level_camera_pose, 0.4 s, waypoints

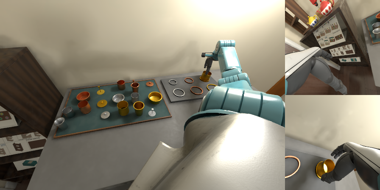R 449 426 677, 4 100 -1, 34 0 94, 69, tips 15 4 124, 21 88 126, 4 88 125. L -500 314 -15, 0 100 0, 79 0 -62, 96, tips 15 12 123, 21 -106 124, 4 -106 125. Base. Head -52 45. Camera 1329, 0 71 71, 100 0 0
R612606419504600499534500594069t500500500i500500500m500500500 L375579246500600500579500438096t500500500i500500500m500500500 B500500500 E500500

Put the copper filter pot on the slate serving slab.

R576605414503600500513500599069t500501500
